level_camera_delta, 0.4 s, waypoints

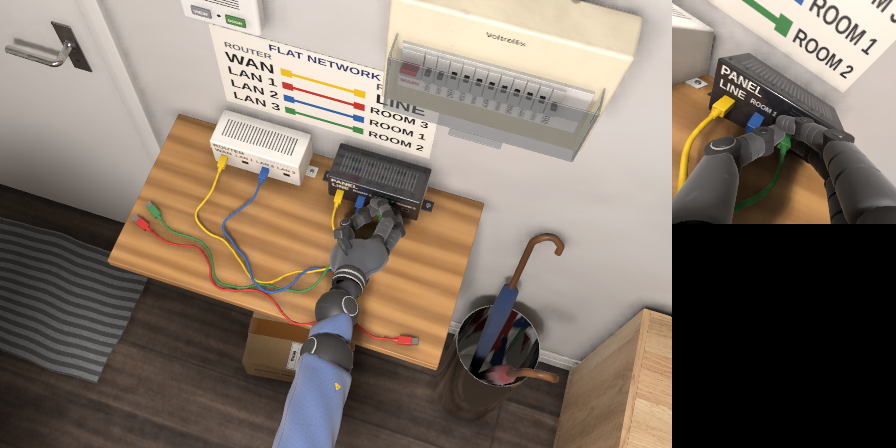R 77 1381 641, 31 33 89, 88 -45 -14, 0, tips 0 -10 175, 15 -1 173, -15 17 179. Base. Camera 1432, 0 91 40, 100 0 0

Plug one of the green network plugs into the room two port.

R498500495500500500500t500525486i500491495m500473488 B500500500
